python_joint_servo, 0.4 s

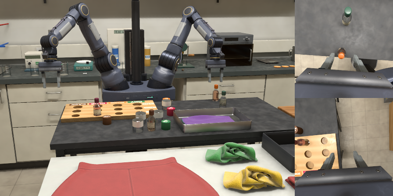R joints 29 10 -8 96 -7 51 -35, 404 -484 172, 25 0 -97, -1 -100 0, 59. L joints -30 -20 -65 122 -36 51 -20, 259 443 131, 17 -1 -98, -2 -100 0, 59. Torso joints 534. Base. Camera 2005 -222 550, -95 14 -28, 15 99 -1
right.servo_j([0.507, 0.168, -0.140, 1.676, -0.123, 0.894, -0.614])
right.gripper.move(0.059)
left.servo_j([-0.528, -0.349, -1.139, 2.126, -0.630, 0.894, -0.352])
left.gripper.move(0.059)
torso.move(0.534)
base.move(0.000, 0.000, 0.000)

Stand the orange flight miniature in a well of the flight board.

right.servo_j([0.507, 0.168, -0.140, 1.676, -0.124, 0.893, -0.614])
left.servo_j([-0.815, -0.287, -1.561, 2.163, -0.648, 0.695, -0.398])
